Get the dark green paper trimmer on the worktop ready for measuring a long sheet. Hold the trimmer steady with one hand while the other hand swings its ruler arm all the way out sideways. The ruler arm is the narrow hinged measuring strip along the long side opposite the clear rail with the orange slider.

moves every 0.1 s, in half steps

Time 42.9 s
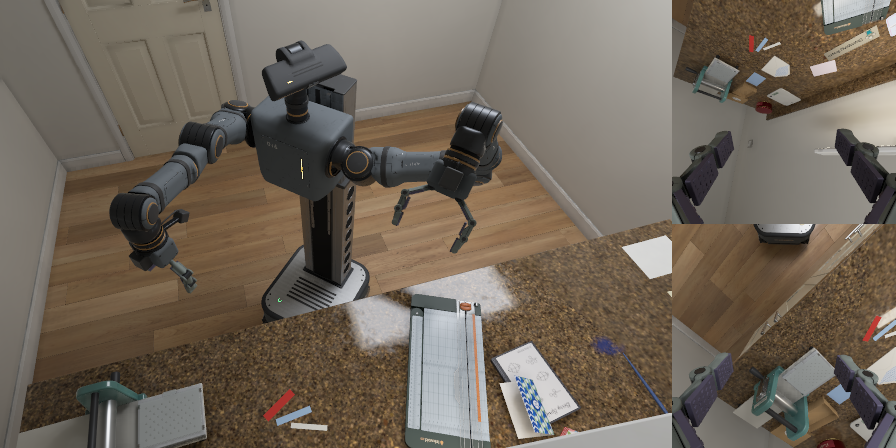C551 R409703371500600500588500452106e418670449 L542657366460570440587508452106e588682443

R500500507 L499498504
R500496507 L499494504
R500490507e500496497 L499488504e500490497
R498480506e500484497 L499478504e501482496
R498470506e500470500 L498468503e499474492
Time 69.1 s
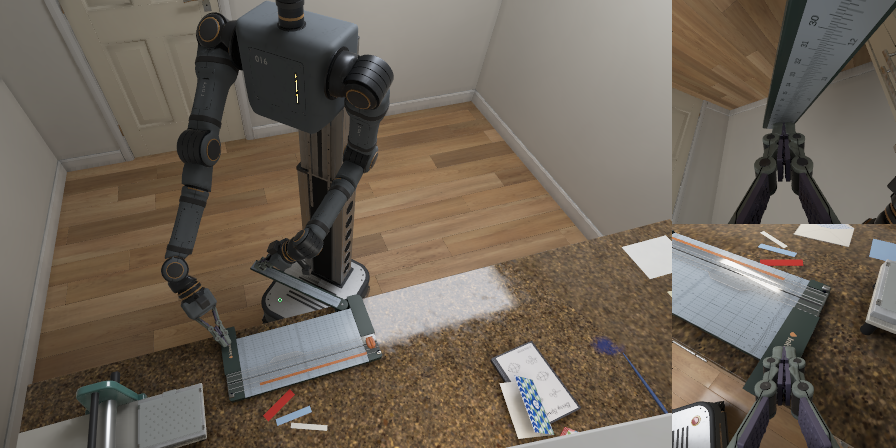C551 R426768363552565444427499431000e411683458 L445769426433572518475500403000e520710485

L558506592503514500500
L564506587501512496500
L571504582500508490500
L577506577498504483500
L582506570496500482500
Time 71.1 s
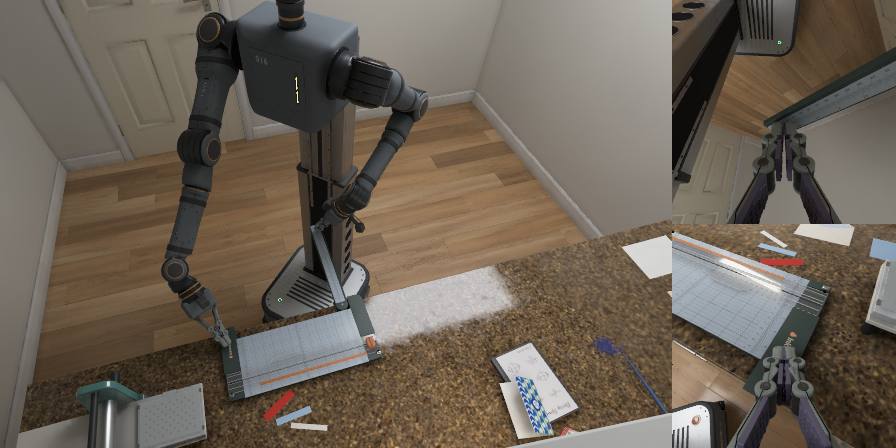C551 R426768363552565445427500431000e411684458 L489768461452586519458497409005e555684511

R497492510520494510540 L513478460476522482540
R492480514528490516540 L520478455473522479540
R489468514534488518540 L524480448471522478533
R487462513534488518540 L527482445470520477500
R490468513528492516540 L530484437470520477500
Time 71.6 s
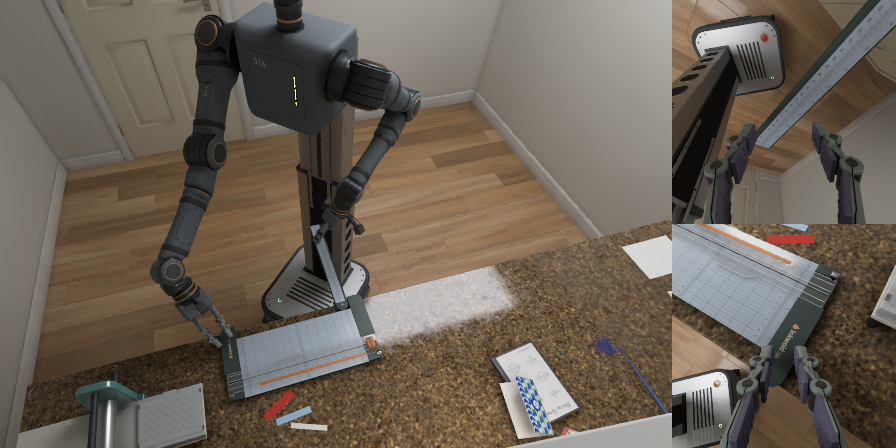C551 R425764365547581464432507427031e415685458 L493763450470595507442487420064e550685513

R493480510519494512540 L532488431470520477500
R497490508511496506540 L531490426468520476500
R499494504506498502540 L531492423468520476500
R501496506502500501533 L531490420468520476500
L533492420469520474500
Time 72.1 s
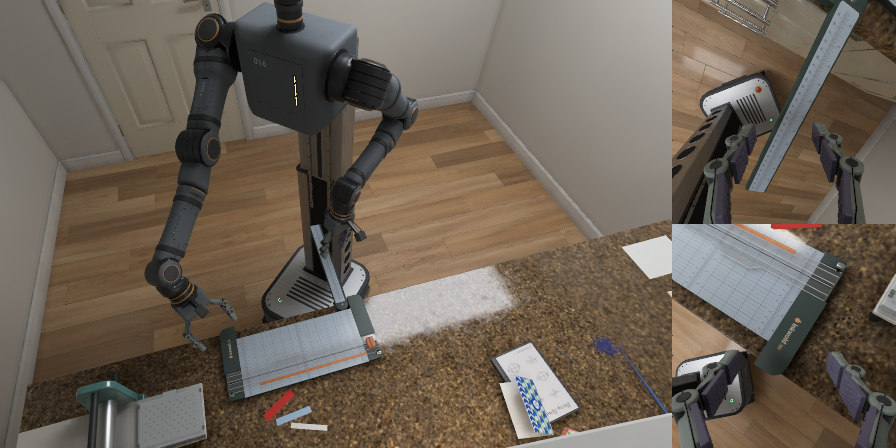C551 R424761366543586474434511426094e414678454 L500761434486598489428482433064e549690508

L535492418469518474500
R500498503 L534494415471518473500
L534496413471518473500
L534496410471518473500
R499498504 L533498407471518473500
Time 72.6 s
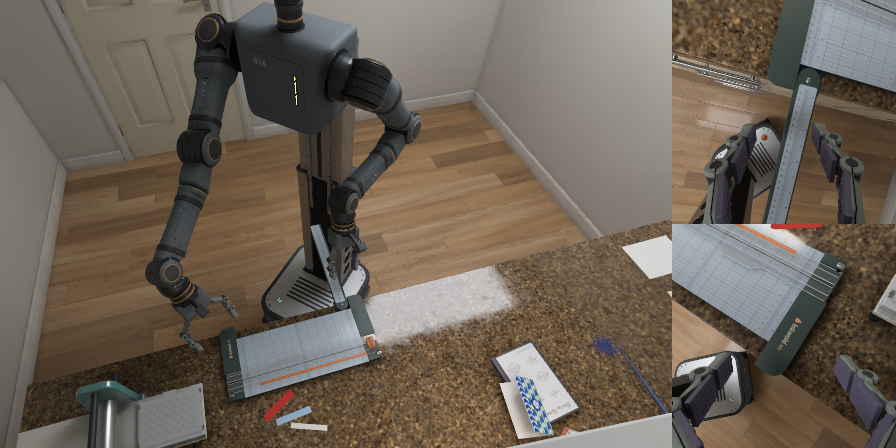C551 R424761366543586473434510426106e414679454 L507759414503595467415485449064e551696499

L534498405472518471500
L538500404472518471500
L541502400473518469500
L540506405475516473500
L536510414480514477500
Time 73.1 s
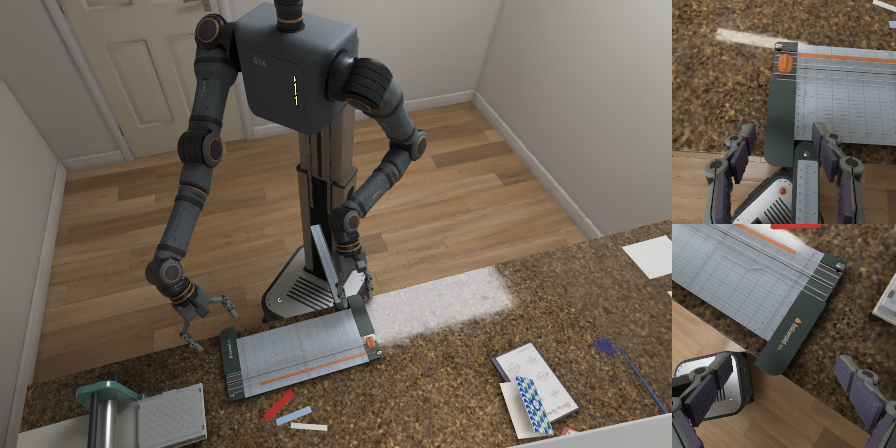C551 R424761366543586473434510426106e414679454 L517760389518582445406497465064e555700485

L528514431485510486500
L519516449489506494500
L509510474494504498500
L503504492
hold
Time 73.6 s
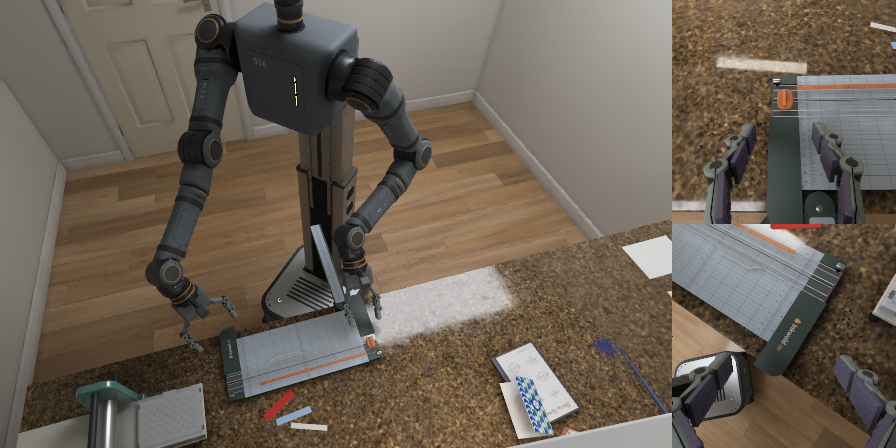C551 R424761365543586473434510426106e414679454 L521763378520576438404501471064e557701478

hold
hold
hold
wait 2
L498498503
hold
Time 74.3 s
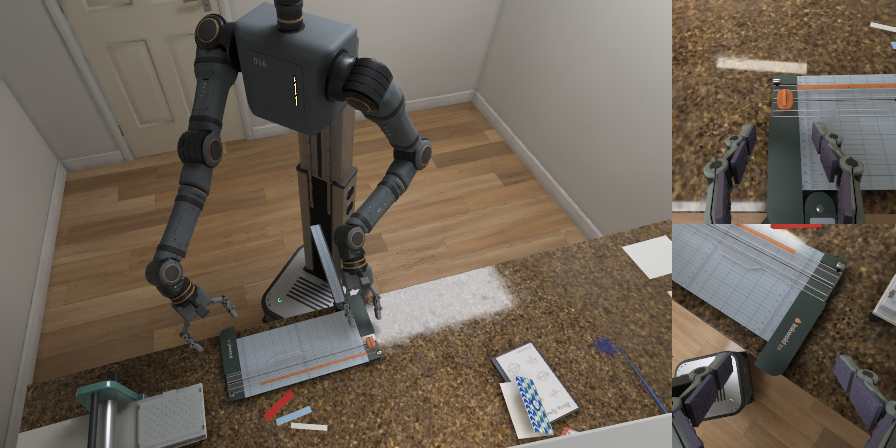C551 R424761365543586473434510426106e414679454 L521763378520576438404501471064e556701478

hold
hold
L499512504499500502500
L500524507
L500528507
